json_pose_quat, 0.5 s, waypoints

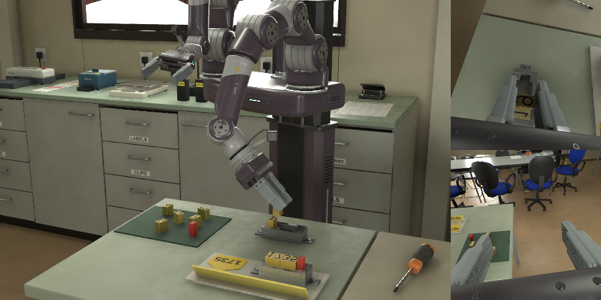R 391 -77 325, 91 30 -29, 35 -93 12, 94. L 438 437 84, -26 65 -71, 93 37 -1, 27. Base. Camera 1439 1326 578, -66 -71 -26, -73 68 -1
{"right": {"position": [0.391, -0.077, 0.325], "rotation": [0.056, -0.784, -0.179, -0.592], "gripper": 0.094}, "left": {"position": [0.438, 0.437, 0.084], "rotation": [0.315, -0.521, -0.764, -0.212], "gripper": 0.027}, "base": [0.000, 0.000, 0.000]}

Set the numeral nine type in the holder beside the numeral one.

{"left": {"position": [0.435, 0.439, 0.084], "rotation": [0.318, -0.517, -0.765, -0.215], "gripper": 0.001}}
